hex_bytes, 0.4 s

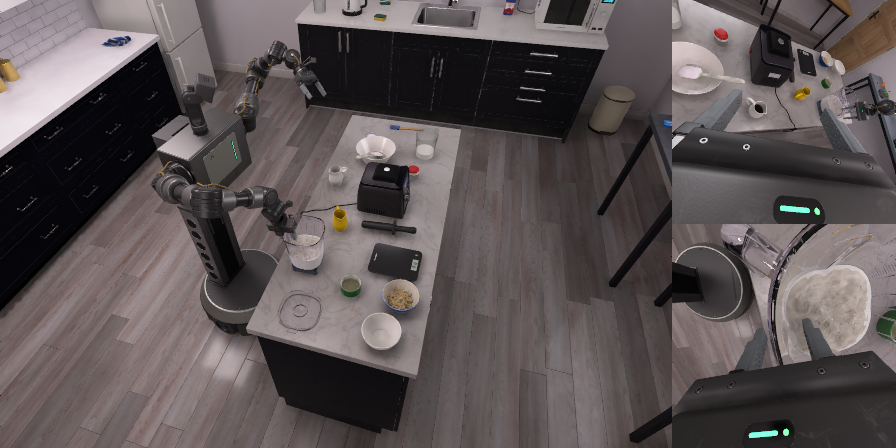R -256 1328 1177, 14 97 18, 96 -9 -25, 50. L -132 1031 1819, 54 57 -61, -52 -34 -78, 110. Base. Camera 1490, -3 73 68, 100 4 0

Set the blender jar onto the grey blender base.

8017FA801800800800FF8800800800800800800000800800800
